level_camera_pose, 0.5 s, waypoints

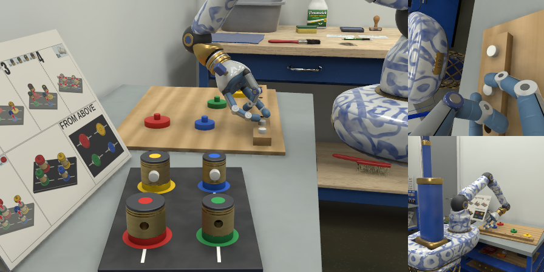R 138 335 1104, 62 58 -53, -43 81 39, 31, tips 0 29 102, 18 11 147, -18 10 147. Base. Camera 399, 0 34 94, 100 0 0
R534584526562558447457581539031t500500500i500500500m500500500 B500500500

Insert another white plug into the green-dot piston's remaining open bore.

R534587526561559447456581539031
